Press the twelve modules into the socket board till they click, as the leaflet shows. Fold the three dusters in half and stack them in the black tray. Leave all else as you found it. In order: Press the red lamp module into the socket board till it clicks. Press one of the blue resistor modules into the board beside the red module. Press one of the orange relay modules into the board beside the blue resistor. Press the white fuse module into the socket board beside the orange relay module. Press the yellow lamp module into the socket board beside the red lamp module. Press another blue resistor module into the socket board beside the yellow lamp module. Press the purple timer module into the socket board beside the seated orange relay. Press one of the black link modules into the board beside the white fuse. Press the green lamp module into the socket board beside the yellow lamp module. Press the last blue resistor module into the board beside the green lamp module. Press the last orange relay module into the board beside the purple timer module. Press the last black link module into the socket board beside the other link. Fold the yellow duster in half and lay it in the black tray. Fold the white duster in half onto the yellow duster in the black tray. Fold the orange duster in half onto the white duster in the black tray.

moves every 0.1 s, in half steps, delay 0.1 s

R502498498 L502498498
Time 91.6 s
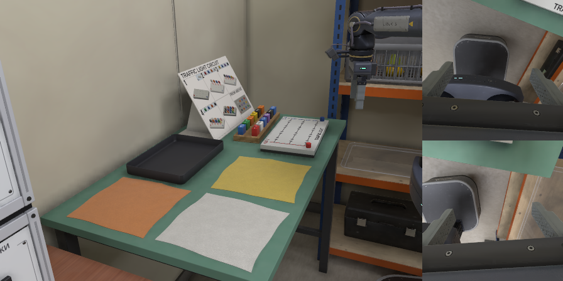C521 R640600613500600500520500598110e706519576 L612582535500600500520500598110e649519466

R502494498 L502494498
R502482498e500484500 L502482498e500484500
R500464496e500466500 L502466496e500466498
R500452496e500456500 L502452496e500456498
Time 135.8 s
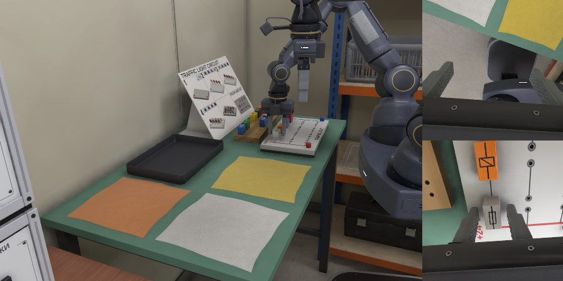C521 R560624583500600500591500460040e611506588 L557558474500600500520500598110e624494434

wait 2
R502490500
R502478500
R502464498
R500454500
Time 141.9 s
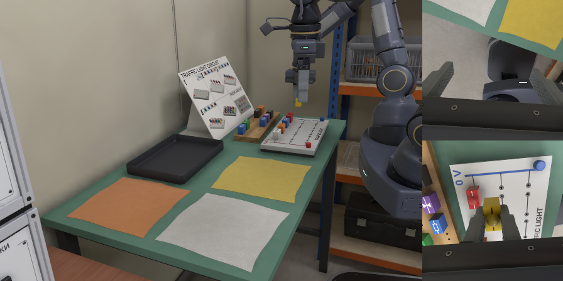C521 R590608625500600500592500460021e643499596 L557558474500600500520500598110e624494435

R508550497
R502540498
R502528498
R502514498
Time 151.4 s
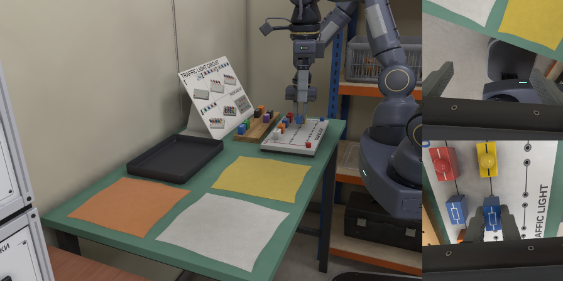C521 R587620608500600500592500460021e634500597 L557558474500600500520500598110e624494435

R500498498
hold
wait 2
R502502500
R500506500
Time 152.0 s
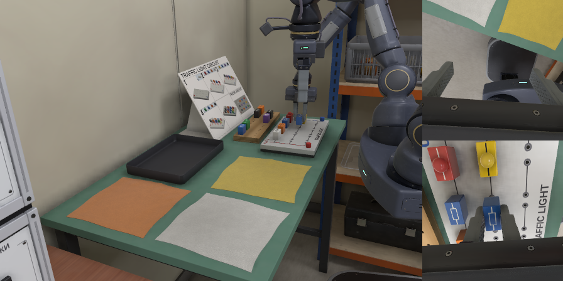C521 R586620608500600501592500460021e634500597 L557558474500600500520500598110e624494435

R500508500
R502508498
R502510498
R502510498
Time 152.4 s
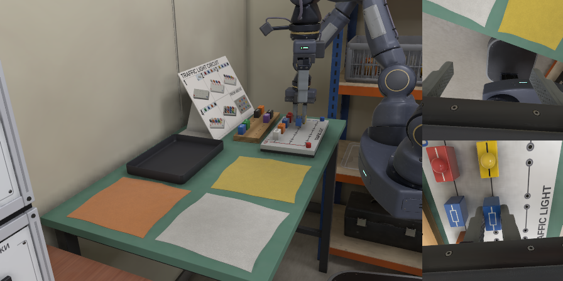C521 R586622608500600501592500460021e632501597 L557558474500600500520500598110e624494435

hold
hold
hold
R502508500
R502512500
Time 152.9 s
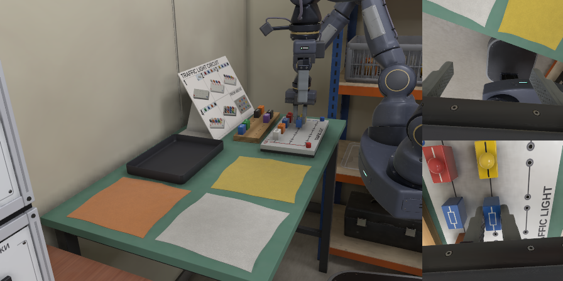C521 R586623608500600501592500460021e632501597 L557558474500600500520500598110e624494435

R500516500
R500518500
R500520500
R500520500
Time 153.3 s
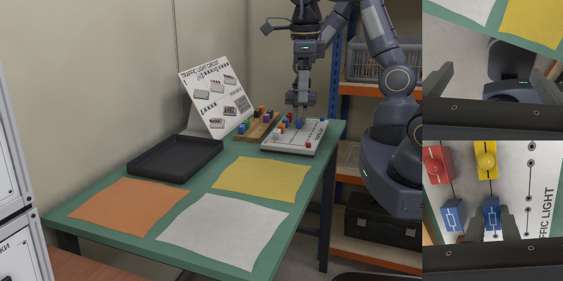C521 R586625608500600501592500460021e630502598 L557558474500600500520500598110e624494435

hold
hold
hold
R502510500
R502506500
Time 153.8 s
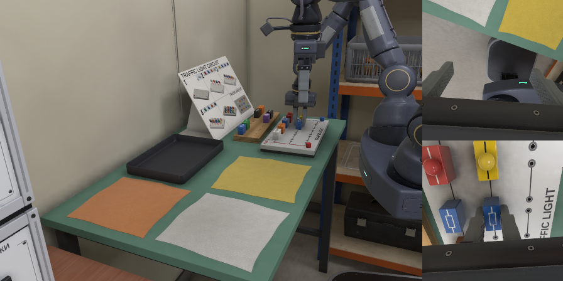C521 R586625608500600501592500460021e630502598 L557558474500600500520500598110e624494435

R502498500
R500494500500500500500
R500492500
hold
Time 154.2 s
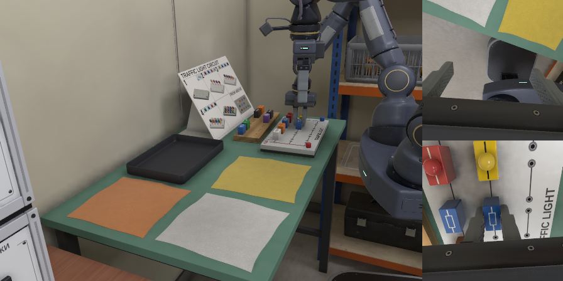C521 R586625608500600500592500460021e630502598 L557558474500600500520500598110e624494435

hold
hold
R500494500500500502519
hold
hold
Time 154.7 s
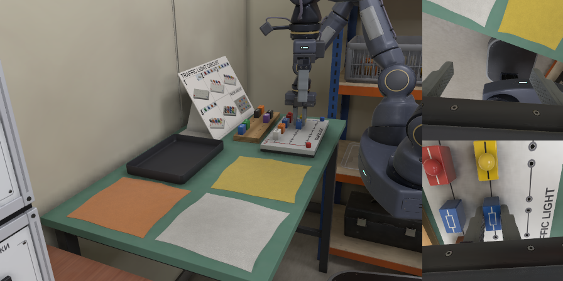C521 R586625608500600500591500460021e630502598 L557558474500600500520500598110e624494435

hold
hold
R504500498
hold
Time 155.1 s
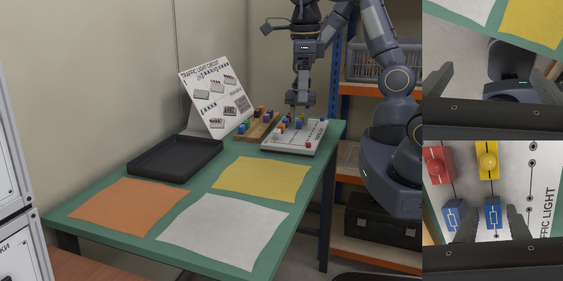C521 R586624608500600500592500460040e631502598 L557558474500600500520500598110e624494435

hold
hold
R502488498
R502474498
R500458498
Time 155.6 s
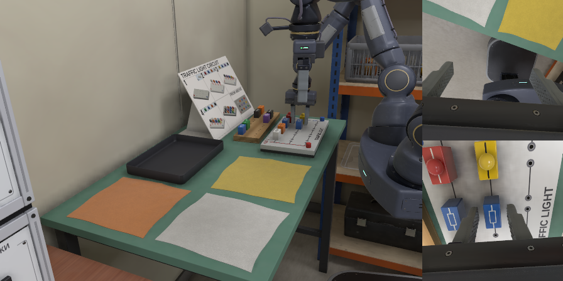C521 R587622608500600500592500460040e633501597 L557558474500600500520500598110e624494435

R498446502
R489442513
R475446528
R460468542
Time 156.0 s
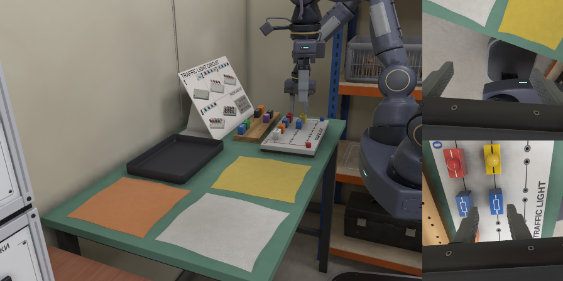C521 R584611611499600500592501460040e639498595 L557558474500600500520500598110e624494435

R451488551
R448500555500498498500
R446500557
R446500557
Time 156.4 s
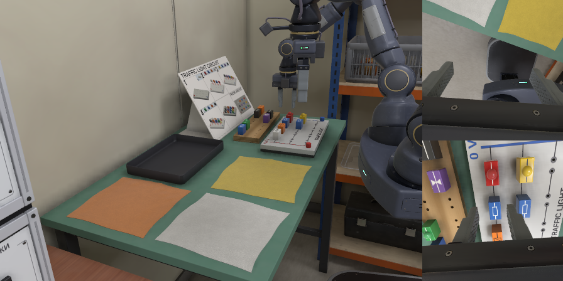C521 R574609621500600500592500460040e632501598 L557558474500600500520500598110e624494435

R446498555
R446502555502498502500
R450510553
R464532541
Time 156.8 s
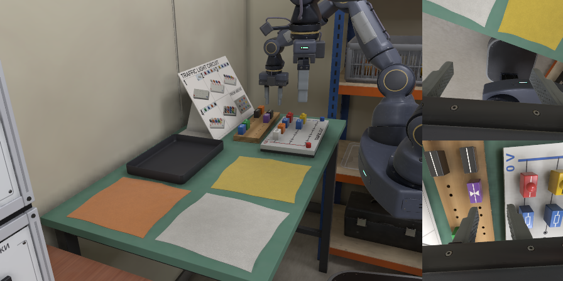C521 R563610633500600500592500461040e623508602 L557558474500600500520500598110e624494435

R477556526
R491564509
R498558502
R502546498
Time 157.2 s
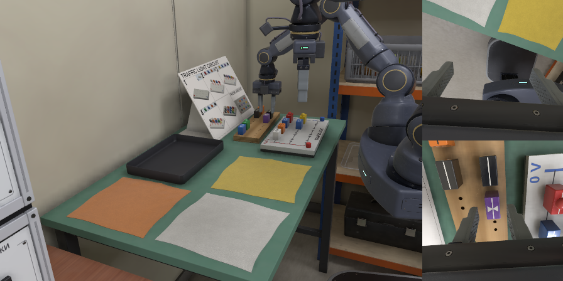C521 R558623638500600500592500461040e613517607 L557558474500600500520500598110e624494434

R502530498
R502514498500500500500
hold
hold
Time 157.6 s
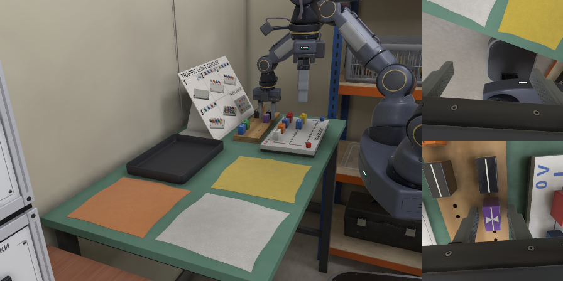C521 R558627638500600500592500461040e612519608 L557558474500600500520500598110e624494434

hold
hold
R500498498500500500460
hold
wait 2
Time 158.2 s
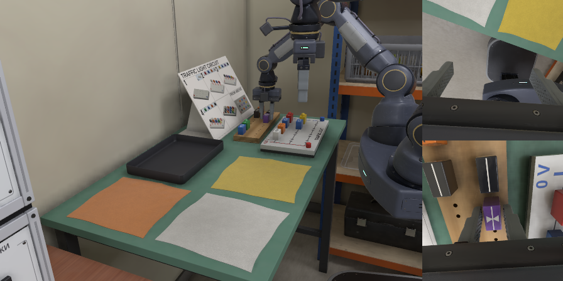C521 R558627638500600500592500461023e611519608 L557558474500600500520500598110e624494434

hold
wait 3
R502488500
R502474500e514492501
R502456498
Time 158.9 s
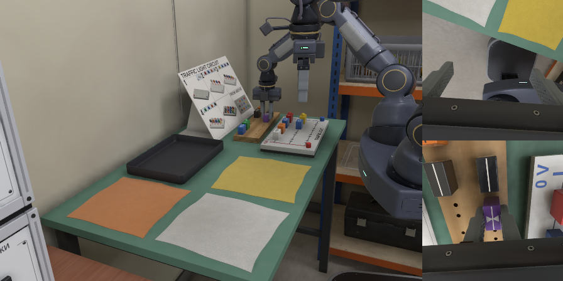C521 R558626638500600500592500461021e612518608 L557558474500600500520500598110e624494434

R502444498
R502430496
R505426490
R517436470
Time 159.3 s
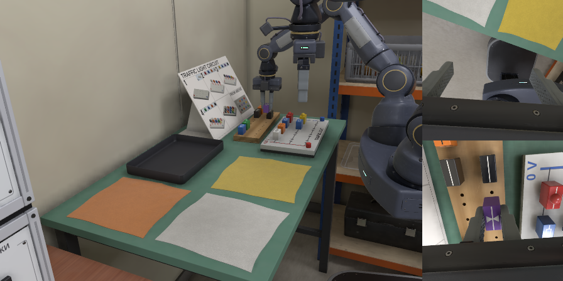C521 R558613637500600500592500461021e616514606 L557558474500600500520500598110e624494434

R528460447
R535478431
R538492425
R540498424500502500500
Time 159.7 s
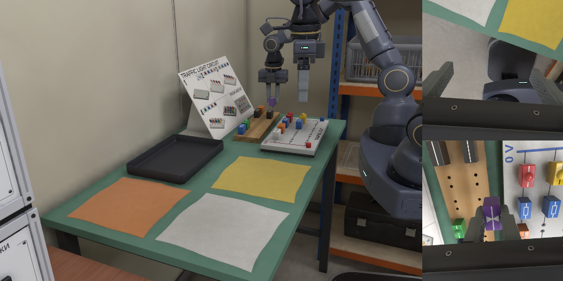C521 R565606624500600501592500461021e626505599 L557558474500600500520500598110e624494435

R540498422
R538498423
R538500425
R538500425498502500500
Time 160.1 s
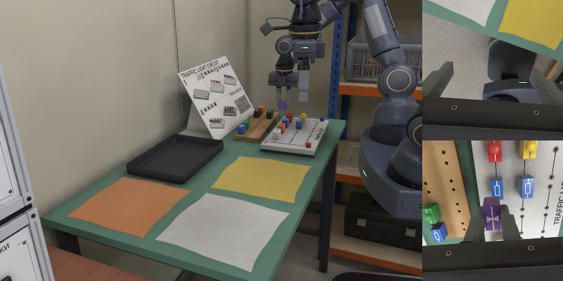C521 R571606610500600501592500460021e632500595 L557558474500600500520500598110e624494435

R538502425
R533518433
R528536445
R517550468
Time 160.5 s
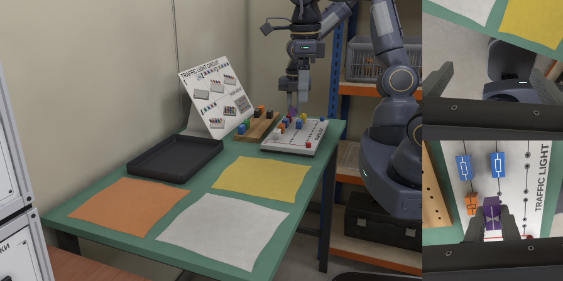C521 R579610594500600500592500460021e636497591 L557558474500600500520500598110e624494435

R507552487
R502544498
R502532500
R502514500
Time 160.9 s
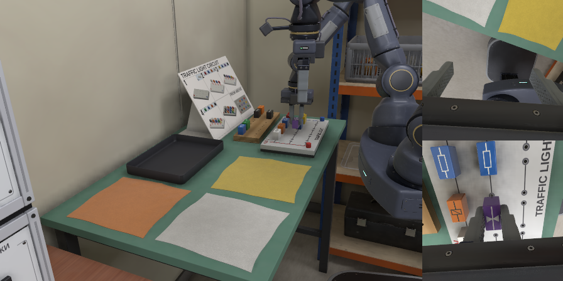C521 R580619593500600500592500460021e630499592 L557558474500600500520500598110e624494435

hold
hold
R502504500
R500508500
R500510500
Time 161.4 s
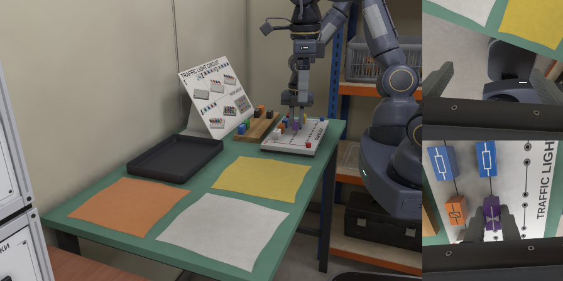C521 R580620593500600500592500460021e628500593 L557558474500600500520500598110e624494435

R502508500
R502510500
R502510500
hold
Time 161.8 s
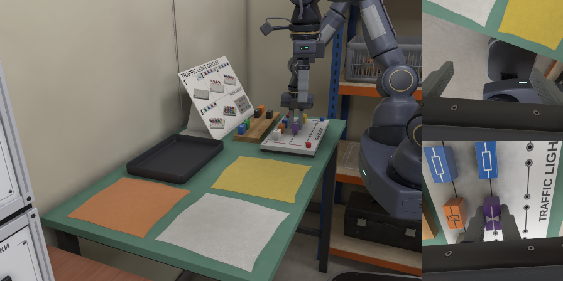C521 R580623593500600500592500460021e626501593 L557558474500600500520500598110e624494435

hold
hold
hold
R502504498
R502510498
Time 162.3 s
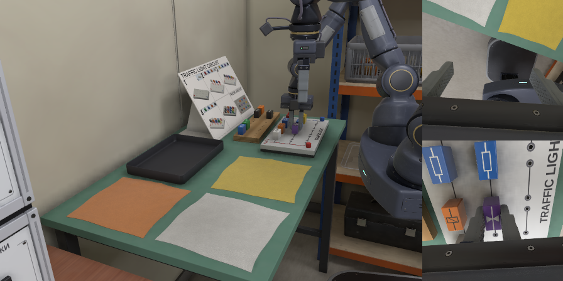C521 R580623593500600500592500460021e626501593 L557558474500600500520500598110e624494435

R502514500
R502518500e485510509
R502520500e485510509
R502518500e485510505
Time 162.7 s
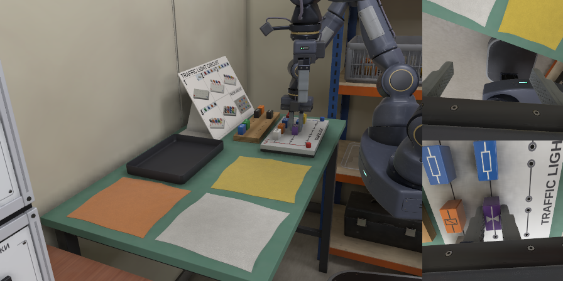C521 R580625593500600500592500460021e625502593 L557558474500600500520500598110e624494435

R502516500e486508503
Re486508503
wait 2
R502512500
R502506500
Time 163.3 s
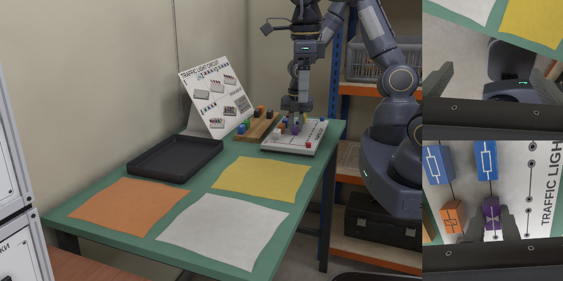C521 R580625593500600500592500460021e624502594 L557558474500600500520500598110e624494435

R502500500
R502494500
hold
hold
